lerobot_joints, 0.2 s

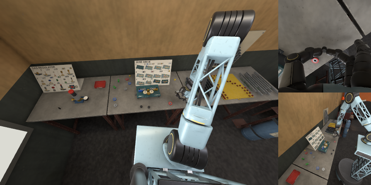R joints 11 42 -14 123 41 19 68, 557 -193 910, 4 4 -100, -63 -78 -6, 10, tips 0 -19 158, 30 101 174, 0 14 160, -30 104 173. Torso joints 632. Base. Camera 11 208 1772, 56 4 -83, 7 -100 0
{"j1.pos": 10.8, "j2.pos": 42.2, "j3.pos": -13.9, "j4.pos": 123.1, "j5.pos": 41.5, "j6.pos": 18.7, "j7.pos": 68.2, "grip.pos": 6, "thumb_x.pos": 0.0, "thumb_y.pos": -18.8, "thumb_z.pos": 158.3, "index_x.pos": 30.3, "index_y.pos": 100.5, "index_z.pos": 173.9, "middle_x.pos": 0.0, "middle_y.pos": 14.4, "middle_z.pos": 160.1, "ring_x.pos": -30.3, "ring_y.pos": 103.8, "ring_z.pos": 172.8, "t1.pos": 631.9, "forward.pos": 0.0, "left.pos": 0.0, "turn_left.pos": 0.0}

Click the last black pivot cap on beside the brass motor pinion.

{"j1.pos": 3.4, "j2.pos": 40.4, "j3.pos": -14.9, "j4.pos": 125.7, "j5.pos": 44.0, "j6.pos": 17.7, "j7.pos": 79.6, "grip.pos": 0, "thumb_x.pos": 0.0, "thumb_y.pos": -6.9, "thumb_z.pos": 151.3, "index_x.pos": 30.3, "index_y.pos": 96.9, "index_z.pos": 175.7, "middle_x.pos": 0.0, "middle_y.pos": -2.1, "middle_z.pos": 150.2, "ring_x.pos": -30.3, "ring_y.pos": 103.7, "ring_z.pos": 172.2, "t1.pos": 632.8, "forward.pos": 0.0, "left.pos": 0.0, "turn_left.pos": 0.0}
